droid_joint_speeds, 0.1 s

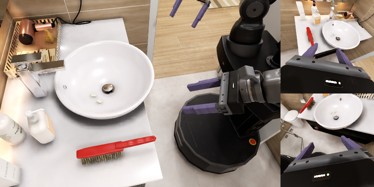R joints 32 -35 2 147 33 47 94, 357 -236 1018, 54 41 -74, 55 -83 -6, 110. L joints -2 -17 -9 137 33 20 106, 490 192 1054, 69 -38 -62, -50 -87 -2, 75. Torso joints 522. Camera 708 468 1535, -13 -55 -82, -98 20 2

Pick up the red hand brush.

[0.00, 0.00, 0.00, 0.00, 0.00, 0.00, 0.00, 0.00, -0.23, 0.79, -0.21, -0.40, 0.60, -0.47, -0.30, 0.45, 0.000]
